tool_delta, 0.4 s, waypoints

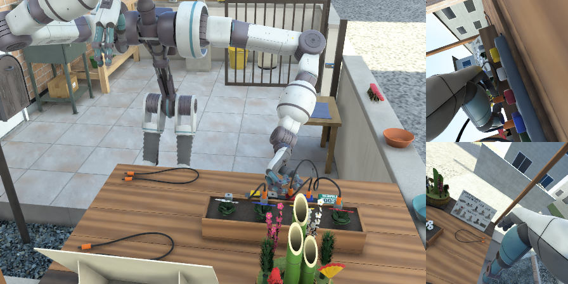R -310 360 1191, 0 100 -1, -19 -1 -98, 119, tips 21 -14 152, 30 130 154, 6 130 155. L 263 831 1106, 47 26 -85, 86 7 50, 12, tips 24 -35 133, 26 -82 135, 9 -54 93. Camera 926, -1 50 87, 100 2 0

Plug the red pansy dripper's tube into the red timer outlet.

R500500500 L500500500500500500492t500496500i501508501m500500500
